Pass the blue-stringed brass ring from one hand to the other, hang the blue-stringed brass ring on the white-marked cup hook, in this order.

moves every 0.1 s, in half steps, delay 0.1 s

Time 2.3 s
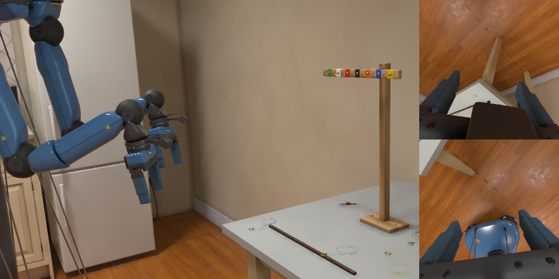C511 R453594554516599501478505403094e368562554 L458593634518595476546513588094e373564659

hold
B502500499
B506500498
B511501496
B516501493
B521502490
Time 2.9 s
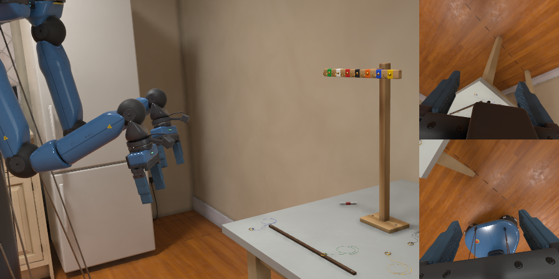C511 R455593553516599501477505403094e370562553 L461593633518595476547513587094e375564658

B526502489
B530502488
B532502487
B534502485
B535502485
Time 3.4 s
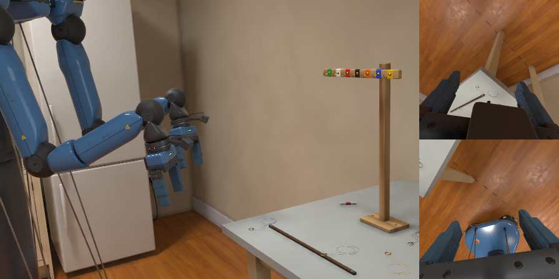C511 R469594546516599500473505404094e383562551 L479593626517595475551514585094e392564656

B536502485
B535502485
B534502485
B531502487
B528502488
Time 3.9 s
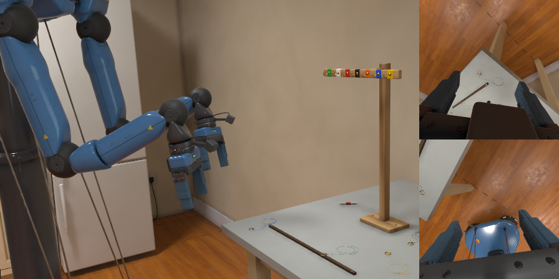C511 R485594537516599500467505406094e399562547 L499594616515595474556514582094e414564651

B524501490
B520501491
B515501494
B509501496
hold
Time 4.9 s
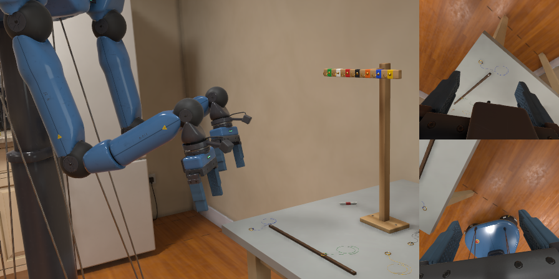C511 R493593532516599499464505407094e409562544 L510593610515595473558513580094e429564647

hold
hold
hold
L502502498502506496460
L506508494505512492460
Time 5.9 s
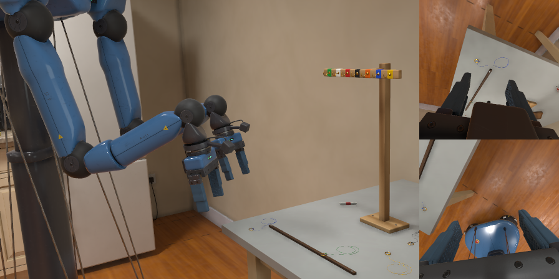C511 R493594531516599499464505407094e409562543 L515600605527594480579490561052e428564646

L526532468520550473500
L526532466519552479500
L526532466519554485500
L524532468520554493500
L520534471520554497500
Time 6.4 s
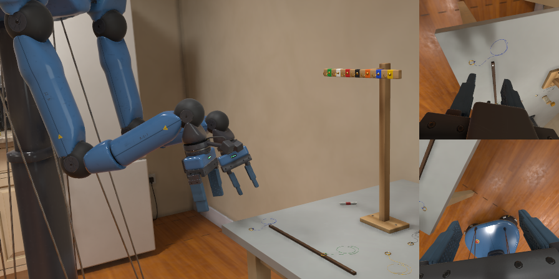C511 R493594532516599499464505407094e409562543 L522609596536591482593466512044e430563644

L516534473522554503500
L513534477524554506500
L511534481525552510500
L509534483525552512500
L505534488525552514500
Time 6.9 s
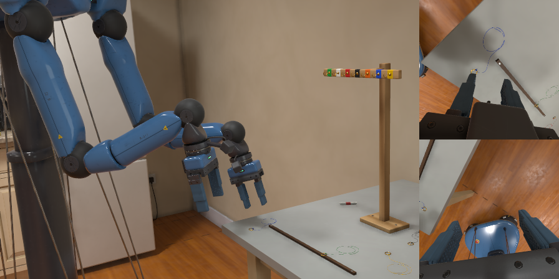C511 R493594532516599499464505407094e409562543 L526619589522597488587474457044e442560637

L503536492525550514500
L502532496523546515500
L500526498519540513500
L500518500513528509500
L498510500506516506500
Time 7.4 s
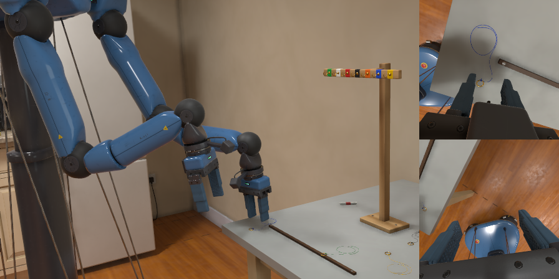C511 R493594531516599499464505407094e409562543 L527628588507600502561497421044e455552627

L498504500502508502500
hold
hold
L498502502500498500481
L494508502
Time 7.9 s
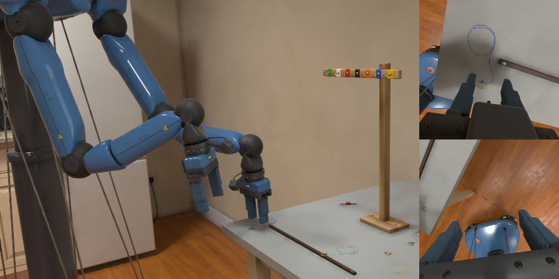C511 R493594532516599499464505407094e409562543 L527629588506600504557500418044e457551626

L490514503
L486518503
L486520503
L490522503
L494518500
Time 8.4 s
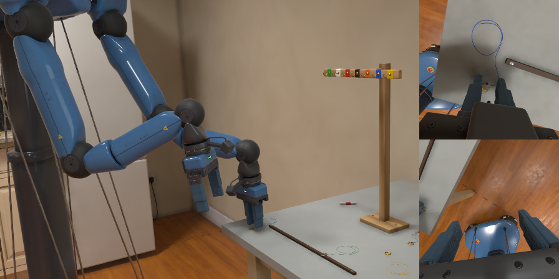C511 R493594532516599499464505407094e409562543 L524634588506600504558500418025e456552626

L498512500
L500508500
L500506500
hold
hold
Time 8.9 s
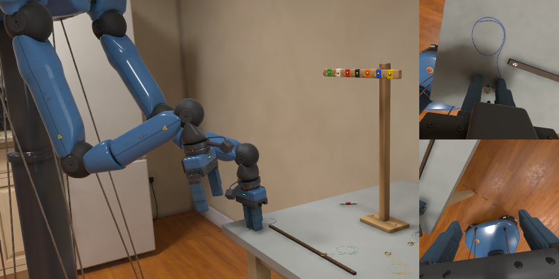C511 R493594532516599499464505407094e409562543 L524636588506600504558500418025e456551626

hold
L500506500500500500497
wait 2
L500506500500500500497
hold
L500506500500500500497
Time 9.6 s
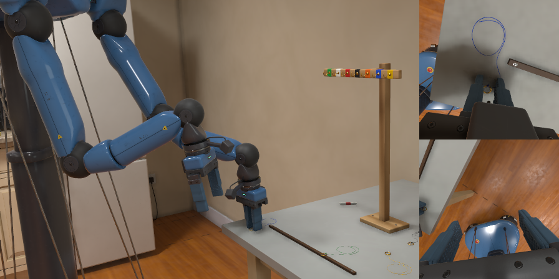C511 R493594532516599499464505407094e409562543 L524636588505600504558500418021e456551626

hold
L500506502500500500497
hold
L498506502502500500497
hold
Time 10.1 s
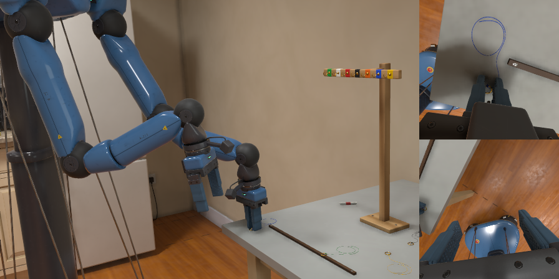C511 R493594531516599499464505407094e409562543 L524636588505600504558500418016e457551626

hold
L498506500500500500500
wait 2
R506494506504500498460 L498500502
R515486515508498495460 L498492502
R526474528514496493460 L500474500498500500500
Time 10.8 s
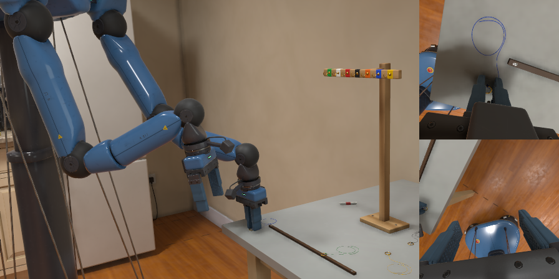C511 R494593532517599500464506407094e410562543 L524636588505600504557500418015e456552626

R535464540520496493460 L502454498496500500500
R539452549523496490460 L504432498494500502500
R544444557527494488460 L506414496490500505500
R546440559529494488471 L510400493484500507500
R544440559529496488500 L515392489482502507500
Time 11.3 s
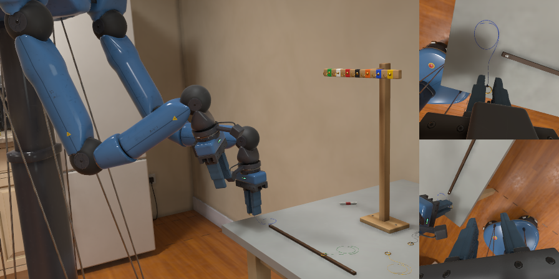C511 R504582544525595519469527409031e417560542 L524621588504600499558497418015e454554629

R546440559531496488500 L525390484478504507500
R548442559531496490500 L535392480474506508500
R550446557534498492500 L545396477470510508500
R554450557535498490500 L552400474468512506500
R562460554535498490500 L558402472468514504500
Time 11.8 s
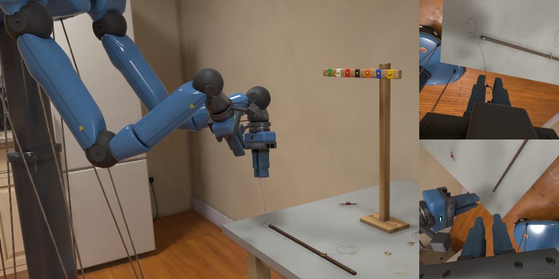C511 R517566560533582547476555420016e428556542 L532591583497597476554482418015e463549630

R567470550536498492500 L560404472468516502500
R565482542534500494500 L555412476470516500500
R556492532530500494500 L543426481476514498500
R542498521522500495500 L529446486484512497500
R525500510512500497500 L517464491490508497500
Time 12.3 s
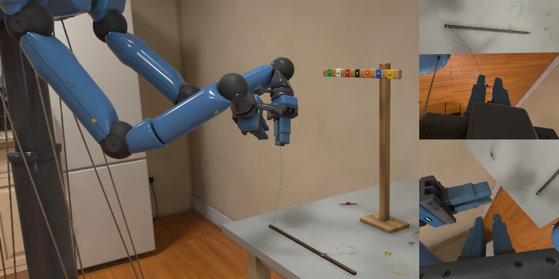C511 R534559573537561570482579441016e438550541 L547567576490587452542460419015e479536629

R510502503 L506482496
L500496498498500500500
L498500500
R500500500
hold
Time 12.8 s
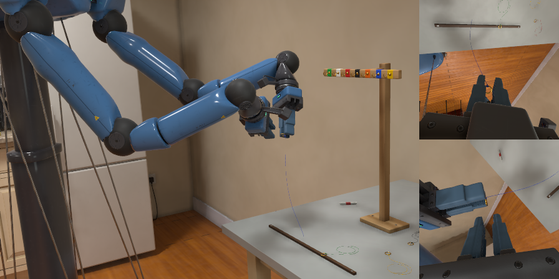C511 R538559574537557573483582445016e440549540 L549562575489584448539455420015e482533630

hold
hold
hold
hold
hold
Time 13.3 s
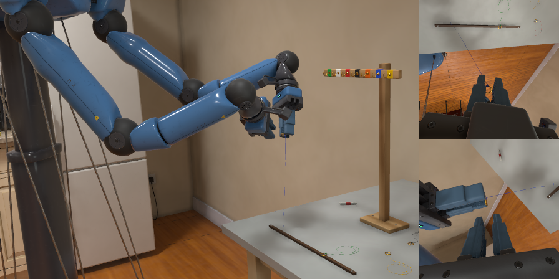C511 R538559574537557573483582445016e440549540 L549562575489585448539455420015e482533630

hold
hold
hold
hold
hold
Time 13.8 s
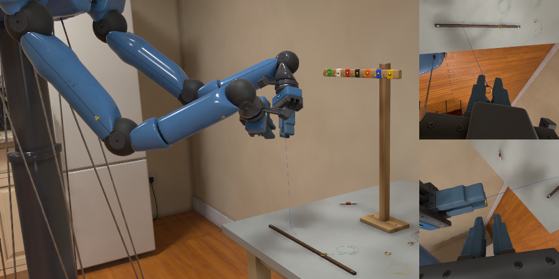C511 R538559574537557573483582445016e440549540 L549562575489585448539455420015e482533630

hold
hold
hold
hold
hold
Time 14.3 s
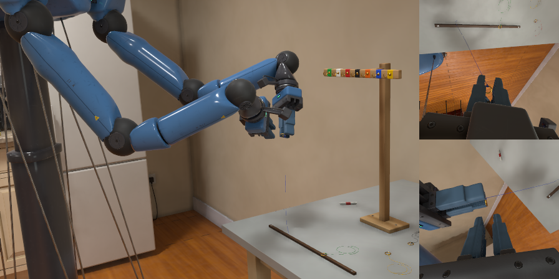C511 R538559574537557573483582445016e440549540 L549562575489585448539455420015e482533630

hold
R502500500
R504502502
R510504503
R514504503
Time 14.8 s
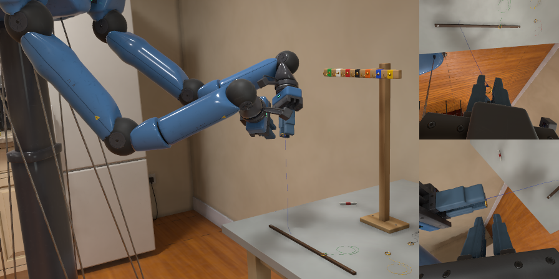C511 R538559574537557573483582445016e440548540 L549562575489585448539455420015e482533630

R514504503
R514506503
R512504503
R506502502
hold
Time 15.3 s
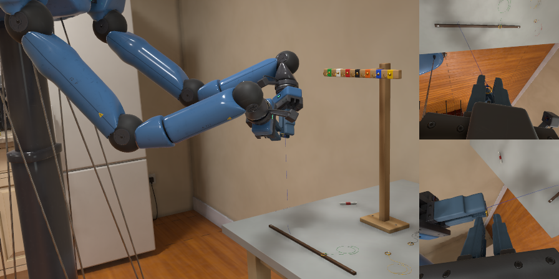C511 R542561575537557573483582445016e443546541 L549562575489585448539455420015e482533630

hold
hold
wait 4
R500498502500500500495
hold
R500500500
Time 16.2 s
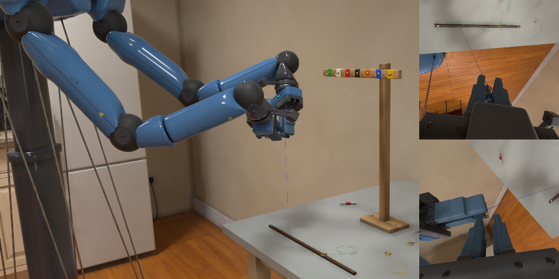C511 R543561575537557573483582445016e443546541 L549562575489585448539455420015e482533630

hold
R500500500500500500497
hold
R498498500500500500497
hold
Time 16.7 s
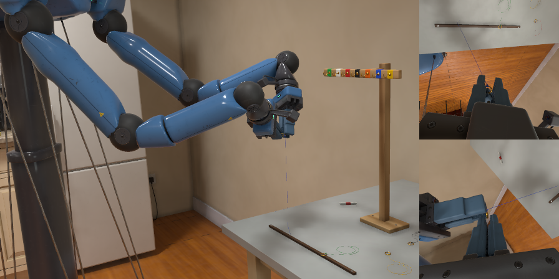C511 R543561575537557573483582445001e443546541 L549562575489585448539455420015e482533630

hold
hold
R500498500500500498497
hold
hold
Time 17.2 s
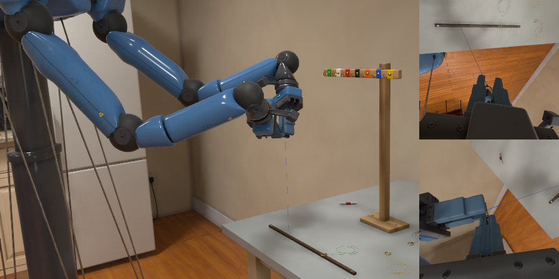C511 R543561575538557573483582445001e443546541 L549562575489584448539455420015e482533630

R498498500500500500505
L500500500500500500519
hold
R500500500
hold
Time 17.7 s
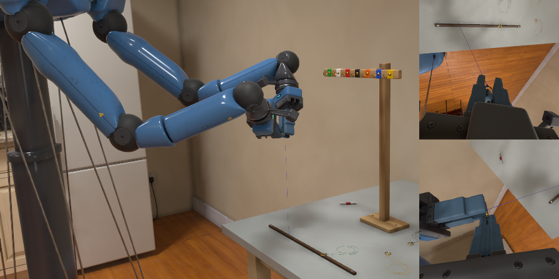C511 R543561575538557573483582445001e443546541 L549562575489584448539455420017e482533630

hold
hold
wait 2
L502494504
L509490509
L515486517502498496500
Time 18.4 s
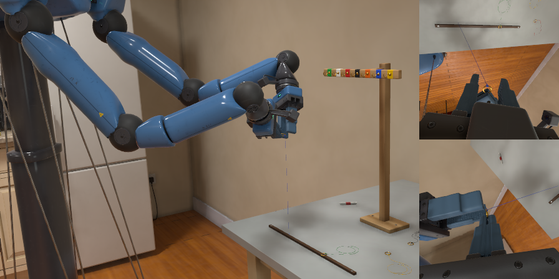C511 R543561575538557573483582445001e443546541 L550561576489584448539455420034e482532630

R500498500 L522484527505496492500
R502492502502502500500 L529484540511492485500
R508482503502504500500 L532490552517486477500
R516464507504510498500 L528502560522482468500
R527444510508516495500 L527512568524482464500
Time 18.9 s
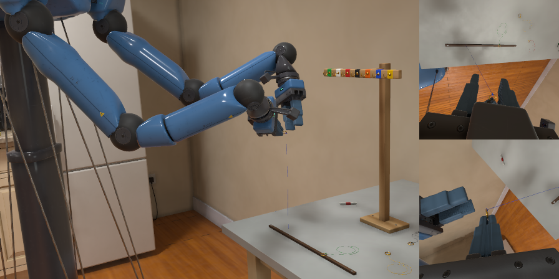C511 R544558576540556573482583447001e444546541 L557558586506590456540458419034e482533632

R535426514510520495500 L523518573524482462500
R543410515512524495500 L521518571524480464500
R545402515516526493500 L516516559520484471500
R545402517518526493500 L513510541515490479500
R551406515519524491500 L508506524509494487500
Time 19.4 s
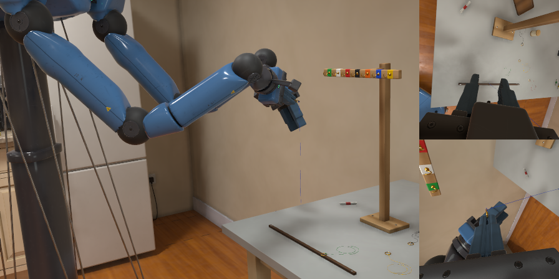C511 R555536580557545568476589461001e448543543 L563563604540589478540462417034e471545636

R557410514523524490500 L503504510
R559426512525524490500 L500502502502498498500
R555442510523520490500 L500500500
R543464507518514493500
R528480502512510495500
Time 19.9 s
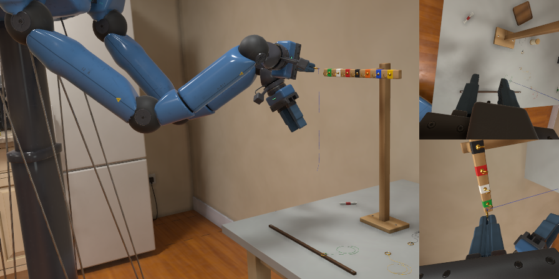C511 R570515583574525562479597486001e455536546 L564563606544588482541463417034e469547636

R512492499
hold
R500500500
hold
hold
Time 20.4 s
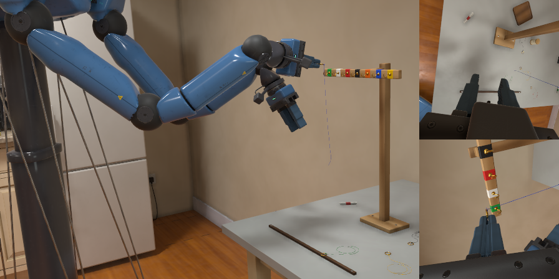C511 R573514583576522561479597490001e456535547 L564563606544588482541463417034e469547636

hold
hold
hold
hold
hold
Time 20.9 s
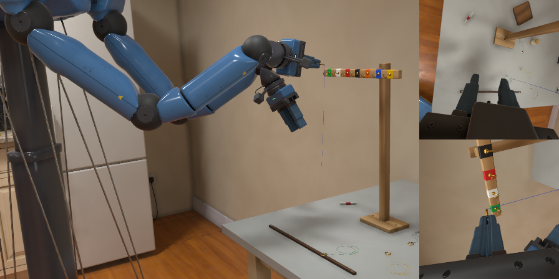C511 R573514583576522561479597490001e456535547 L564563606544588482541463417034e469547636

hold
hold
hold
hold
hold
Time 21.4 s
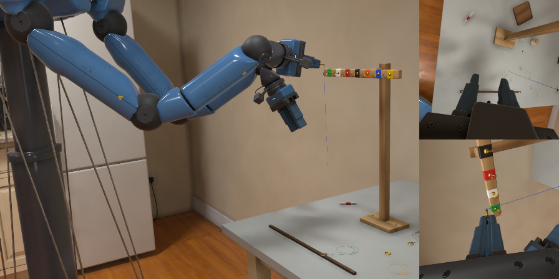C511 R573514583576522561479597490001e456535547 L564563606544588482541463417034e469547636

hold
hold
R502500502
R506502502
R510504505
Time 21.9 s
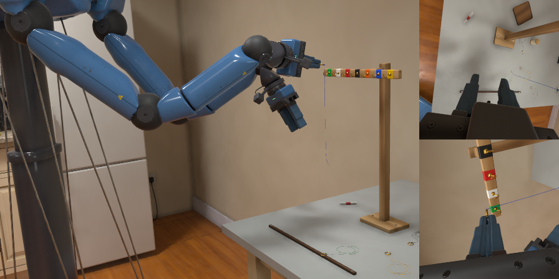C511 R574514584576522561479597490001e456534547 L564563606544588482541463417034e469547636

R514508507
R519510509
R521510511
R521510511
R517512509
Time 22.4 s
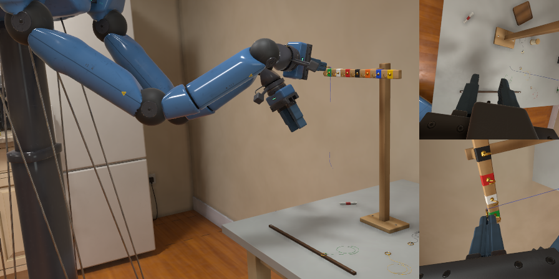C511 R579516586576522561479597490001e459532548 L564563606544588482541463417034e469547636

R512512505
R508510501
R504508500
R500510500
R498510500
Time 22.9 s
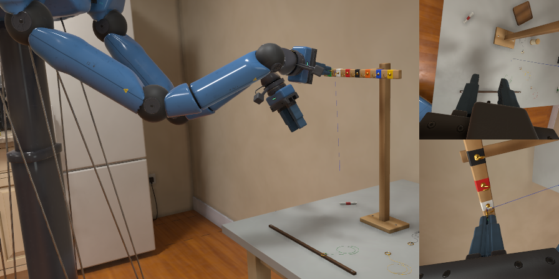C511 R582519587576522561480597490001e460530549 L564563606544588482541463417034e469547636

R498508500
R498504500
R498502500
hold
R500500500
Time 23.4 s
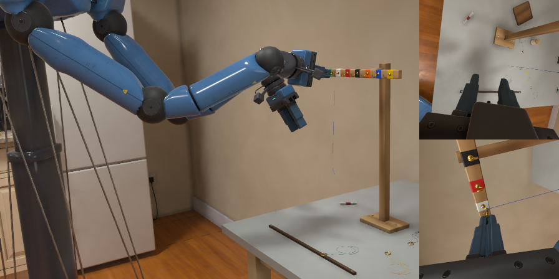C511 R581521587576522561479597490001e460530549 L564563606544588482541463417034e469547636

hold
hold
hold
hold
hold
